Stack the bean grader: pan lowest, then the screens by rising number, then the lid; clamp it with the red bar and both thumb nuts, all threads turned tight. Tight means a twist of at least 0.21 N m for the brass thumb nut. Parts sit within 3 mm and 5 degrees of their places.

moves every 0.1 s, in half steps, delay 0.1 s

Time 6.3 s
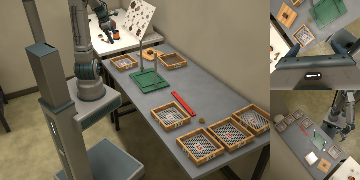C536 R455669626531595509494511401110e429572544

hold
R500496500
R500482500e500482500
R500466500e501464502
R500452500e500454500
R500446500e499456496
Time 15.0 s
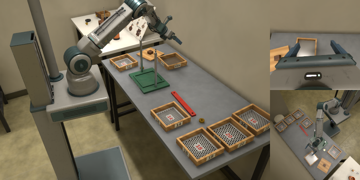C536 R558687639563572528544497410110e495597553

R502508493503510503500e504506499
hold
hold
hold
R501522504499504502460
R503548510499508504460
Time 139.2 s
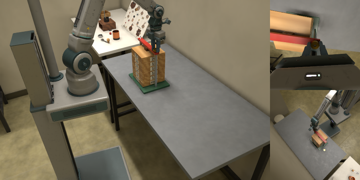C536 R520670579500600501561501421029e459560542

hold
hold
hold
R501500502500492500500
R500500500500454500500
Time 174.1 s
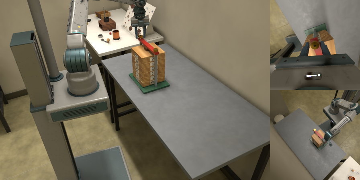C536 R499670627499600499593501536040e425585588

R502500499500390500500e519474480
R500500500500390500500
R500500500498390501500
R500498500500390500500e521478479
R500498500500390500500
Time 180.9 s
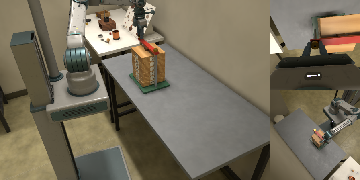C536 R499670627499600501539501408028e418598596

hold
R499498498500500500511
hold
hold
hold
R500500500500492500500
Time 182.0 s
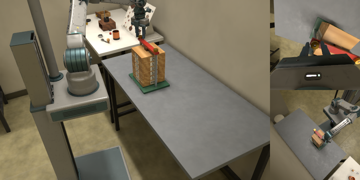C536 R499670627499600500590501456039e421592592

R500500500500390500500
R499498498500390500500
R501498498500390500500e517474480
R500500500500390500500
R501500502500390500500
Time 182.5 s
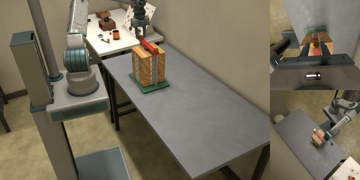C536 R499670627500600500585500553039e425584587

R502498499498390501500
R499498498498390501500e521478479
R500500500500390500500
R500500500500390500500
R502498499500390500500e523480479
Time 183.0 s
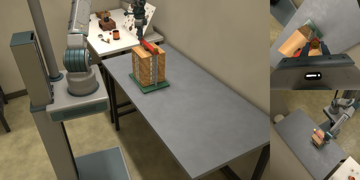C536 R499670627501600499501501600039e432578581

R499500498498390501500
R500500500498390501500
R500498500501390502500
R502498499501390502500e525484478
R500500500500390500500
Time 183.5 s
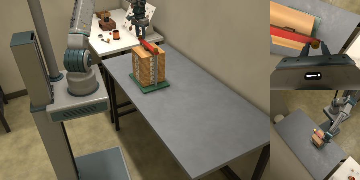C536 R499670627500600500416500554039e439573575

R498500501500390500500
R500500500500390500500
R501500498500390500500e522492483
R500500500500390500500
R498500501500390500500
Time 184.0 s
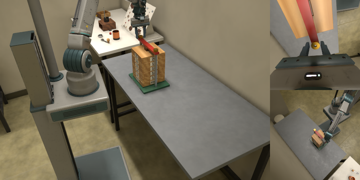C536 R499670627500600501409501458039e445570569

R502498499500390500500
R501498498498390501500
R500500500500390500500e521498485
R498500501500390500500
R498500501500390500500
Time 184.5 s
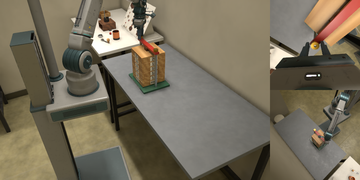C536 R499670627500600501488501401039e452569565

R500498500500390500500
R502500499500398500500
R499500498500434500500
R499500498
hold
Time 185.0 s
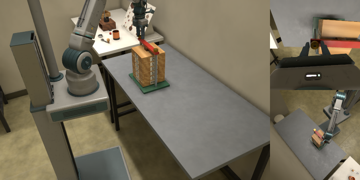C536 R499670627499600500554501416039e457569561

hold
R500500500500500500461
R500500500
hold
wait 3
R502500499500546500500e484500511
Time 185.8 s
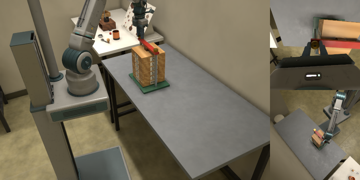C536 R499670627499600500554501416028e457569561

R502500499500590500500
R500500500500610500500
R500500500500610500500
R500500500500610500500
R500500500502610499500e470504519
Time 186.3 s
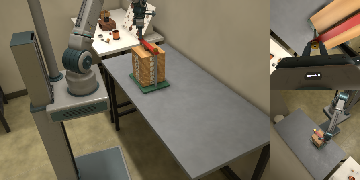C536 R499670627499600501466500406028e451569565

R502500499502610499500
R502500499499610498500
R502500499499610498500
R502500499501612498500
R502500499501612498500e470508524
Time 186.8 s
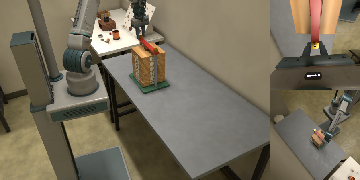C536 R499670627500600500405500469028e444571570

R502500499501610498500
R502500499501610498500
R502500499499610498500
R502500499499610498500e470516526
R502500499499610498500
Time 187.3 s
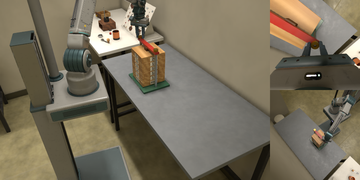C536 R498670627500600500423500564028e437574576

R502500499499610498500
R502500499499610498500e471520523
R504500499499610498500
R504500499499610498500
R502500499499610498500e472526525
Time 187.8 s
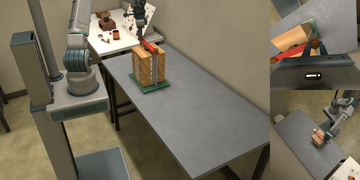C536 R498670627499600500513500599028e431579582

R502500499499612498500
R501498498499612498500
R501498498499610498500e476528526
R501498498499610498500
R501498498499610498500
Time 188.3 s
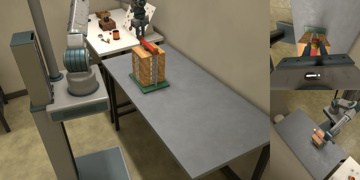C536 R498670627499600500591501542028e424586588

R501498498500610500500
R501498498500610500500e480534523
R501498498499610498500
R501498498499610498500
R499498498500610500500
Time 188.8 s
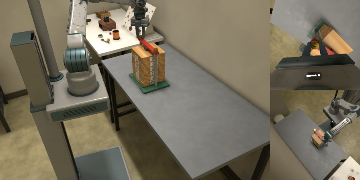C536 R499670627499600500584501446028e420594593

R499498498500604500500e486530517
R499498498499566498500
R499498498500524500500
R499498498500504500500
hold
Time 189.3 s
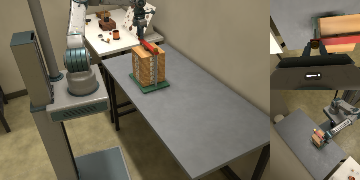C536 R499670627499600501539501408028e418598596

hold
R499498498500500500511
hold
hold
R500500500
R500500500500492500500
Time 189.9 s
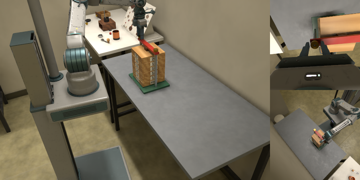C536 R499670627499600501539501408039e418598596

R500500500500456500500
R500500500498414501500e511480488
R502498499498394501500
R500500500500390500500
R499498498500390500500e513470481
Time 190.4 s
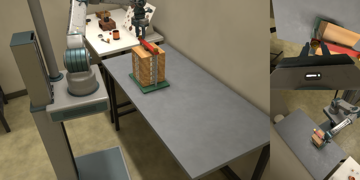C536 R499670627499600500585500447039e421592592

R499500498500390500500
R500500500500390500500
R500500500501390502500e520472482
R501498498501390502500
R500500500500390500500
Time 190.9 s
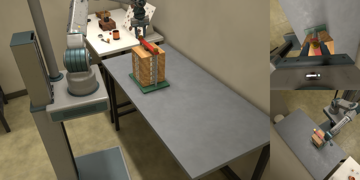C536 R499670627499600499590501543039e425584587

R502498499500390500500
R500498500500390500500e521480479
R502498499500390500500
R500500500498390501500
R502498499500390500500
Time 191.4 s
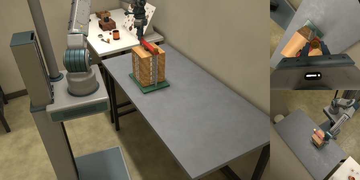C536 R499670627500600500511500599039e432578581

R500500500500390500500e521480479
R499500498500390500500
R498500501498390501500
R502500499498390501500
R500498500500390500500e523488480
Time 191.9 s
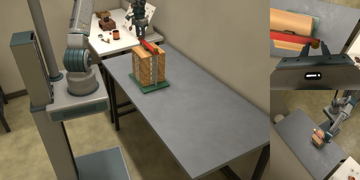C536 R499670627501600500422501562039e439573575

R500500500500390500500
R500500500500390500500
R502500499500390500500
R500498500500390500500e524492482
R498498501500390500500
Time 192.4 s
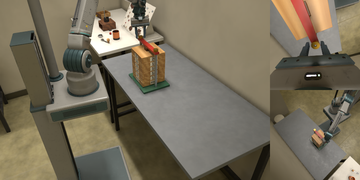C536 R499670627501600501406501467039e445570569

R498500501498390501500
R501500498498392501500
R501500498500392500500e523496485
R500500500500390500500
R498500501500390500500
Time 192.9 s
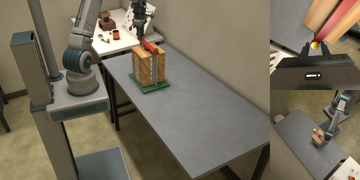C536 R499670627500600501477501403039e452569565

R500498500500390500500
R499498498500398500500
R500500500500434500500e511502495
hold
hold
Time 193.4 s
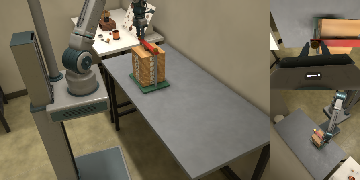C536 R499670627500600501553501415039e456569562

hold
R501498498500500500461
hold
hold
hold
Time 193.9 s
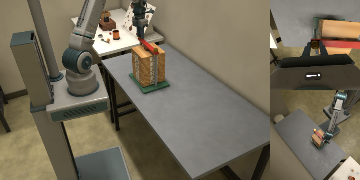C536 R499670627500600501553501416029e456569562

hold
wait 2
R499500498500546500500
R499500498500590500500
R500500500500608500500
R500500500500610500500
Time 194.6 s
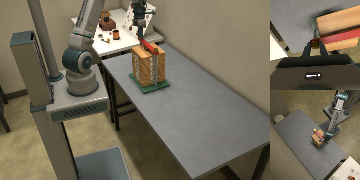C536 R499670627500600500505500400029e453569564

R500500500502610499500e470502519
R500500500502610499500
R500500500502610499500
R500500500502610499500
R502500499501610498500e470506519
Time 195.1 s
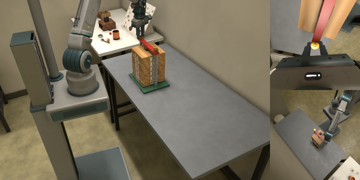C536 R499670627500600500418500442029e447570568

R502500499501610498500
R502498501501610498500
R502498501501610498500
R502498501501610498500e470512524
R502498501499610498500
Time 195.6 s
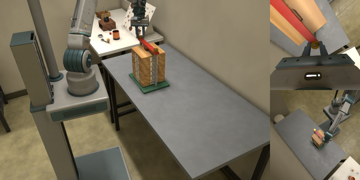C536 R498670627500600500408500538029e440573574

R502498501499610498500
R502498501499610498500
R504498499499610498500e468518526
R504498499499610498500
R504498499499612498500
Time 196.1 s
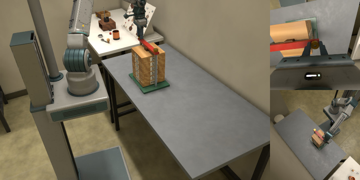C536 R498670627499600500483500599029e433577580

R504498499499612498500
R504498499499610498500e472526525
R504498499498610499500
R503498497498610499500
R501498498499610498500
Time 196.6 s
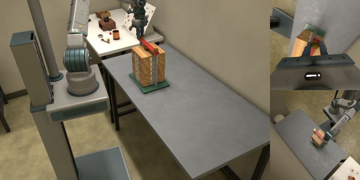C536 R498670627499600500575501567029e427583586

R501498498499610498500e476530524
R501498498499610498500
R501498498500610500500
R501498498500610500500e482532522
R501498498500610500500
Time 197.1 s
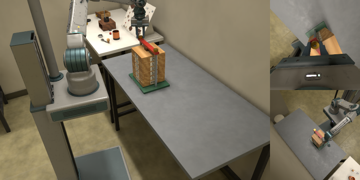C536 R499670627499600500596501473029e421591592

R501498498500612500500
R499498498500612500500
R499498498500602500500e486532517
R499498498500564500500
R499498498500526500500
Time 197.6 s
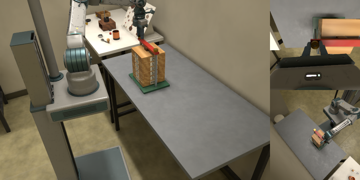C536 R499671627499600501540501409029e418598596

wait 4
R499496498
hold
hold
R497496497500498500511
hold
hold
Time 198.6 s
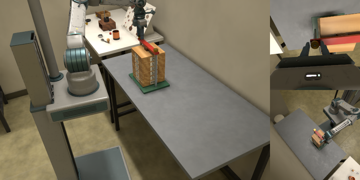C536 R498670627499600501539501408040e418598596

hold
R502500501500476500500
R502500499500434500500
R499500498500402500500e511476486
R499500498498392501500
